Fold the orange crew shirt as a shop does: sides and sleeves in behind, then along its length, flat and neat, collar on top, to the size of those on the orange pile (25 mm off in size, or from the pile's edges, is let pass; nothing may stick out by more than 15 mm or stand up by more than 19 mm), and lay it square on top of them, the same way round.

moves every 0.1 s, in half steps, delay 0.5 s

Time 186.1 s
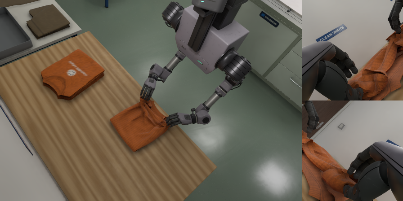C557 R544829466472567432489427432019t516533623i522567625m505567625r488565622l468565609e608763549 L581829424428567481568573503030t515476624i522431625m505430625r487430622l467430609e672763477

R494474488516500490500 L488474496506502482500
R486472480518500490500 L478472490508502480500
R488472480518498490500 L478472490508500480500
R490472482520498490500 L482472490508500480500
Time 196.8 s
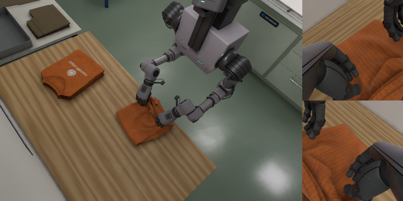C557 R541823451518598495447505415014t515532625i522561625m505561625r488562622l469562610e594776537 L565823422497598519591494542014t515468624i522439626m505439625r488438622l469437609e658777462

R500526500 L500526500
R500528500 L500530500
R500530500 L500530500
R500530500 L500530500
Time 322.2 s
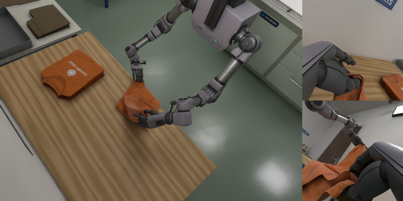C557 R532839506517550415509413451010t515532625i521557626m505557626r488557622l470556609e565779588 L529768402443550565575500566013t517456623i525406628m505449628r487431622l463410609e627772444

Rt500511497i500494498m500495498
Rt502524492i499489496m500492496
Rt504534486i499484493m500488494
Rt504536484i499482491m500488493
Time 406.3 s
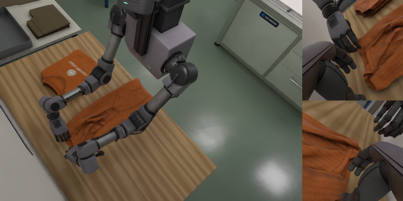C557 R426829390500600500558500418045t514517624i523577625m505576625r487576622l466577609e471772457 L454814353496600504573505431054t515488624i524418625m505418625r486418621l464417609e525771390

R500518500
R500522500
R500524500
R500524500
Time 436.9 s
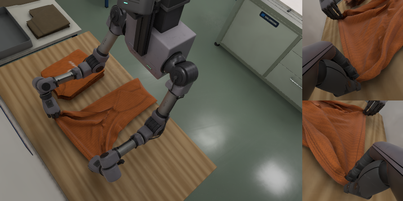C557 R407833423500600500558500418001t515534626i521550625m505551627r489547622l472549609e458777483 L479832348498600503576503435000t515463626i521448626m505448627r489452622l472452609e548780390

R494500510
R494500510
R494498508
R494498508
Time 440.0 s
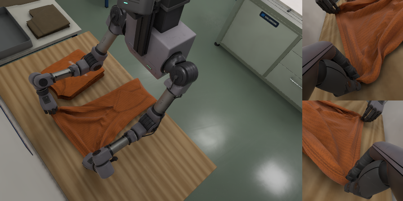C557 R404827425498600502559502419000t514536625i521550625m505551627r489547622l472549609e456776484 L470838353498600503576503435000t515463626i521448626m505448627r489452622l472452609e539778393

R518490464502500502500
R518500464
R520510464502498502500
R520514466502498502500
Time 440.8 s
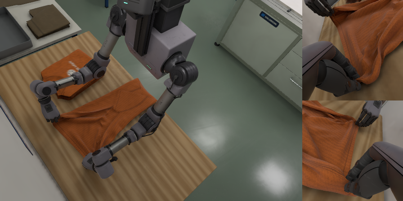C557 R411824410496600505559506420000t514536625i521550626m505551627r489547622l472549609e462775469 L470838353498600502576503435000t515463626i521448626m505448627r489452622l472452609e539778393

R518528474
R518530474502500502500
R518530472502500502500
R516530474
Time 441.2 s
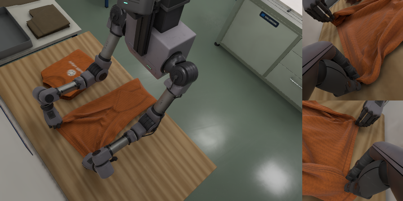C557 R415827402495600506560508420000t514536625i521550626m505551627r489547622l472549609e465773463 L470838353498600502576503435000t515463626i521448626m505448627r489452622l472452609e539778393

R516528476502498502500
R510518486 L500500500
R504506494500500500500
hold
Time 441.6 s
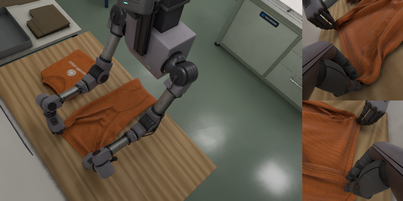C557 R419833397494600508560510421000t514536625i521550626m505551627r489547622l472549609e467771458 L470838353498600502576503435000t515463626i521448626m505448627r489452622l472452609e539778393

hold
hold
hold
R500498500i499483493m500488494
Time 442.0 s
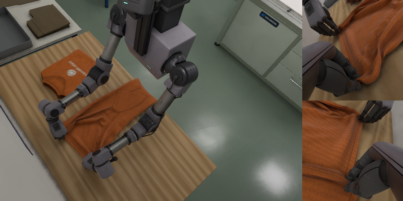C557 R421837393493599509561511421000t514536625i521550626m505551627r489547622l472549609e467769455 L470838353498600502576503435000t515463626i521448626m505448627r489452622l472452609e539778393

Rt503522491i499492496m500496496r499506501l499506501
Rt501502497i501511501m500513500r499513501l497516501
Rt501487499i502520500m500518499r498522500l495523500
R500498500t501483500i502520499m500515499r498517500l496519500
Rt500483501i501515499m500512499r499508499l498509499
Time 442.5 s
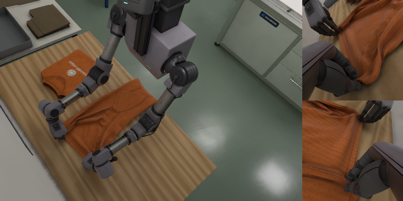C557 R421837393494599509560511421000t514536625i521551626m505551627r489547622l472549609e467769455 L470838353498600502576503435000t515463626i521448626m505448627r489452622l472452609e539778393

Rt500493500i501506499m500506499r499506499l499503499
Ri500501500
Rt500501500l500501500
Rr500501500
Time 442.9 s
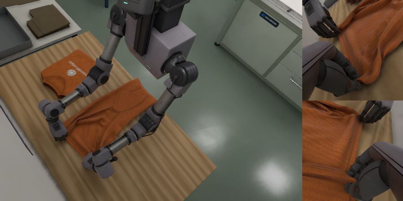C557 R421837393494599509561511421024t515528624i522567626m505567626r487567622l467570610e467769455 L470838353498600502576503435000t515463626i521448626m505448627r489452622l472452609e539778393

hold
hold
hold
hold
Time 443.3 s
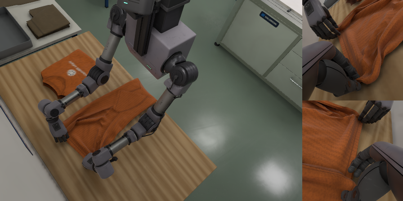C557 R421837393494599509561511421036t515521624i523573625m505573625r487573621l466573609e467769455 L470838353498600502576503435000t515463626i521448626m505448627r489452622l472452609e539778393

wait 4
R500500500492500494500
R502500502484500488500
R500502504480500486500
R500502504478500482500
R500500504478500482500
R502500502482500486500
R508502496490500492500
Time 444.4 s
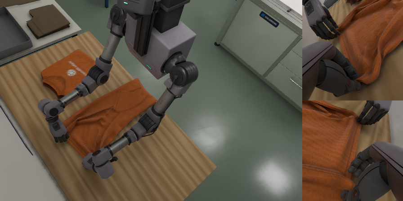C557 R422837393498600503561504421036t515522624i523573625m505573625r487573621l466573609e466770457 L470838353498600502576503435000t515463626i521448626m505448627r489452622l472452609e539778393

R514502486
R518500478
R520500476
R522500476
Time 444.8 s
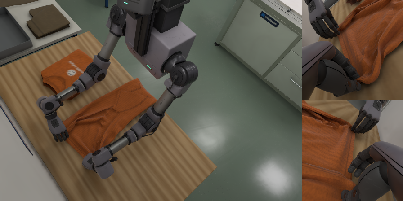C557 R422837393509599488560485422036t515522624i523573625m505573625r487573621l466573609e462771463 L470838353498600503576504435000t515463626i521448626m505448627r489452622l472452609e539778393

R522500478
R520500478
R514500484
R508490490
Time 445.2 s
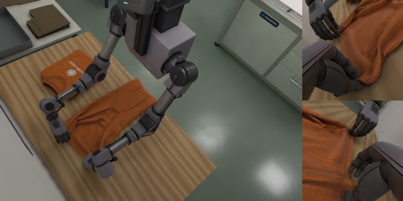C557 R426837389510599486560483422036t515521624i523573625m505573625r487573621l466573609e463771461 L470838353498600502576503435000t515463626i521448626m505448627r489452622l472452609e539778393

R504478498
R500468500
R500466500
R500468500
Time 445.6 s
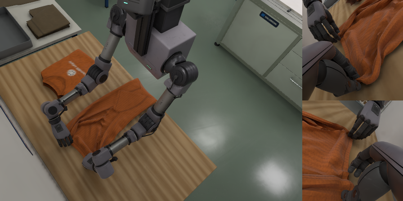C557 R430837385510599487560483422036t515521624i523573625m505573625r487573621l466573609e466770458 L470838353498600502576503435000t515463626i521448626m505448627r489452622l472452609e539778393

R498472502
R490482510
R480490518502500502500
R472492526504502502500
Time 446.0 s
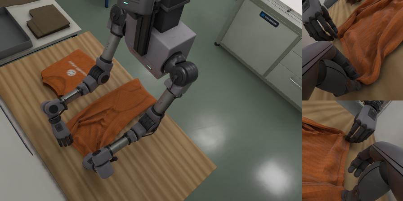C557 R430832384510599486560483422036t515521624i523573625m505573625r487573621l466573609e467771458 L470838353498600503576503435000t515463626i521448626m505448627r489452622l472452609e539778393

R468490528504502502500
R466490534506500504500
R464490536506500504500
R462490536506502504500
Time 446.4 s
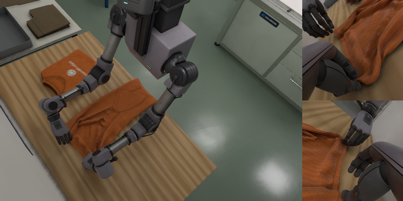C557 R428827387510599487560484422036t515521624i523573625m505573625r487573621l466573609e468772459 L470838353498600503576503435000t515463626i521448626m505448627r489452622l472452609e539778393

R460490536506502504500
R464490534504500504500
R468490532504500504500
R472492528504500502500
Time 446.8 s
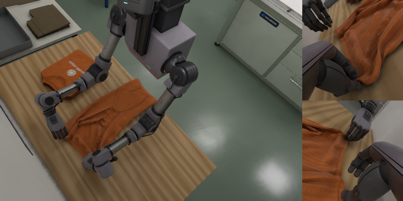C557 R421825394507599491560488421036t515521624i523573625m505573625r487573621l466573609e464772463 L470838353498600503576503435000t515463626i521448626m505448627r489452622l472452609e539778393

R478494520504500502500
R486496512
hold
hold
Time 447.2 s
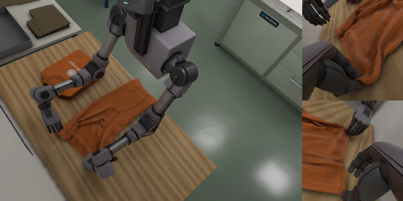C557 R413822402504600494559493420036t515521624i523573625m505573625r487573621l466573609e459772467 L470838353498600503576504435000t515463626i521448626m505448627r489452622l472452609e539778393

hold
hold
hold
hold
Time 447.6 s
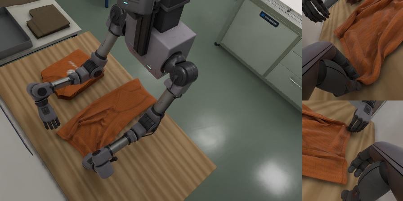C557 R410821405503600496559495420036t515521624i523573625m505573625r487573621l466573609e457772469 L470838353498600502576503435000t515463626i521448626m505448627r489452622l472452609e539778393

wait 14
R508508496t500501500i500499500m500499500r500499500l500498500
R518516490502500502500t500505500i500496500m500495500r500495500l501495500
R526524484
R528526482504498502500t500504500i500496500m500495500r500495500l501495500
R528526482504498502500t500501500i500498500m500499500r500497500
R528526482504498504500t500506499i500497500m500499500
R526524486t499500500i500499500m500499500
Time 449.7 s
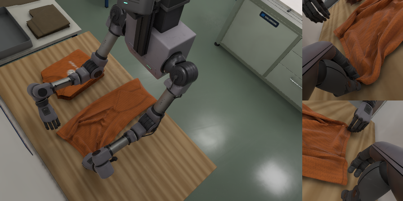C557 R411823403502600496559496420033t515523624i523571625m505571625r487571621l467571609e459772468 L470838353498600502576503435000t515463626i521448626m505448627r489452622l472452609e539778393

R520520488502500502500t500501500m500499500
R510516494t501510498i500495499m500497499
R502514498t500500501i500499500m500499500
R500516500t500504499i500498500m500499500
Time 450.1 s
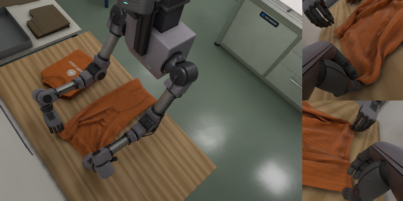C557 R418829400501600499561499420025t515527624i522567625m505567625r488566621l468566609e464773464 L470838353498600502576503435000t515463626i521448626m505448627r489452622l472452609e539778393

R500520500t499495501i500502501
R500522500
R500520500i500501500
R500518500
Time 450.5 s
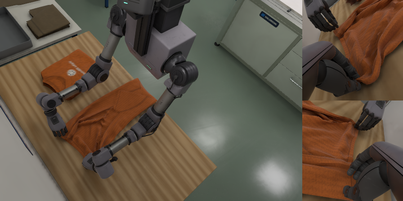C557 R420833398500600500561500420016t516534623i522564625m505565625r488566621l468566609e466773462 L470838353498600502576503435000t515463626i521448626m505448627r489452622l472452609e539778393

R498516500
R496510504 L496500500
R492504510m500501501 L492500500
R488504514 L488498500
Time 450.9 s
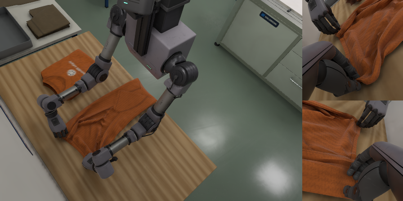C557 R420837398500600500561500420021t515529624i522566626m505565625r488566621l468566609e465772462 L470838353498600502576503435000t515463626i521448626m505448627r489452622l472452609e539778393

R486504518t500499500 L484498502
R486504518 L484500502
R486504520i500499500 L484500502
R484504520 L484500500
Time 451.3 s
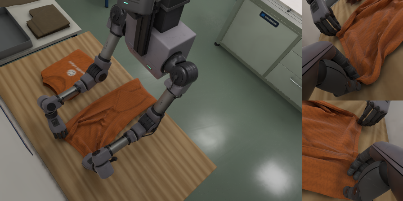C557 R419839398500600500561500420021t515529624i522566625m505565625r488566621l468566609e464772462 L469838353498600502576503435000t515463626i521448626m505448627r489452622l472452609e539778393

R484504518 L484500502
R488504516 L488500502
R492504514 L492500502
R496504510i500498500 L496500500
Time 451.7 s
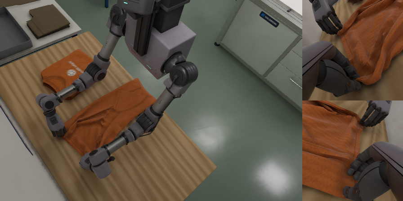C557 R416839401500600500561500420022t515528624i522566625m505565625r488566621l468566609e462772464 L466838353498600503576503435000t515463626i521448626m505448627r489452622l472452609e536777392

hold
hold
hold
hold
